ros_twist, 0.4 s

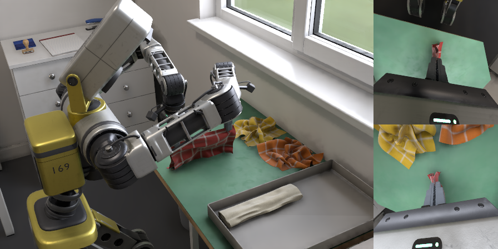R 503 36 111, 9 5 -100, -1 -100 -5, 2. L 308 37 110, 0 5 -100, 0 100 5, 2. Base. Camera -151 -1078 875, 35 79 -50, 90 -44 -5

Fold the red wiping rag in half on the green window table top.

right_twist: {linear: {x: -0.001, y: -0.074, z: -0.045}, angular: {x: 0.26, y: 0.00, z: 0.00}}
right_gripper: {position: 0.000}
left_twist: {linear: {x: 0.000, y: -0.076, z: -0.043}, angular: {x: 0.27, y: -0.01, z: 0.00}}
left_gripper: {position: 0.000}
cmd_vel: {linear: {x: 0.000, y: 0.000}, angular: {z: 0.000}}
